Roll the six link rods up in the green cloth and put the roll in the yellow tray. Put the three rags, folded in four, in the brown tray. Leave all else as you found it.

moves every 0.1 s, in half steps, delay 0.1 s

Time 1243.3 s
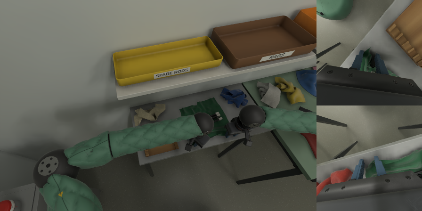C558 R590687317500600500402500482030e714642295 L540687309499600500432500574034e424617265

hold
hold
R500500497500500500494 L498502499502500501494
hold
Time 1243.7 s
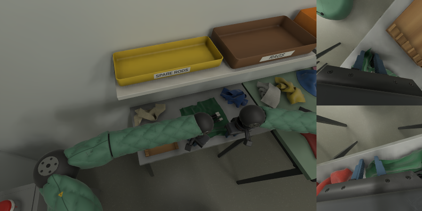C558 R590687317500600500402500482030e714642295 L540687309499600499432500574028e424617265

hold
hold
hold
hold
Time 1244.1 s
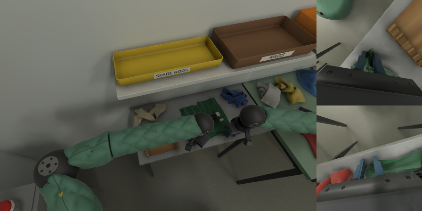C558 R591687317499600500402499482024e714642295 L540687309499600500432500574022e424617265

hold
hold
hold
hold
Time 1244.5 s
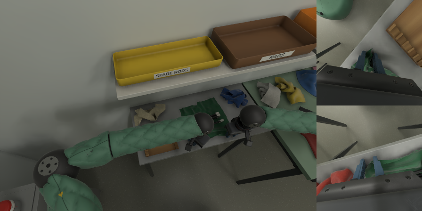C558 R591687317499600500402499482024e714642295 L540687309499600500432500574022e424617265

hold
hold
hold
hold
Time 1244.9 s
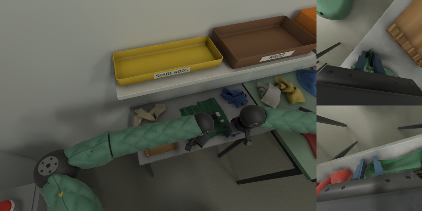C558 R591687317499600500402499482024e714642295 L540687309499600500432500574022e424617265

hold
hold
hold
hold
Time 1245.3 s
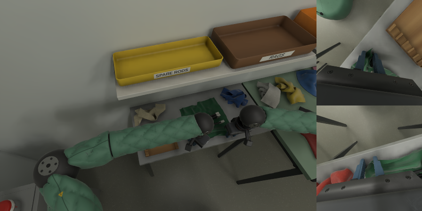C558 R591687317499600500402499482024e714642295 L540687309499600500432500574022e424617265

hold
hold
hold
hold
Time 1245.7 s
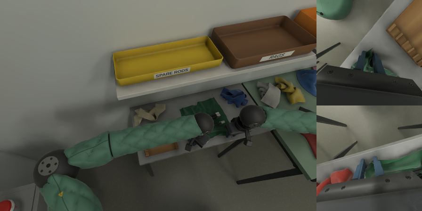C558 R591687317499600500402499482024e714642295 L540687309499600500432500574022e424617265

hold
hold
hold
hold
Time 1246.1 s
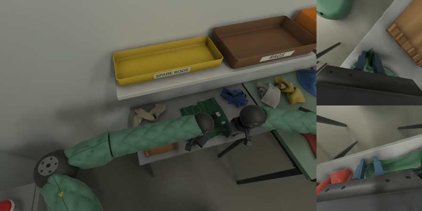C558 R591687317499600500402499482024e714642295 L540687309499600500432500574022e424617265

hold
hold
hold
hold
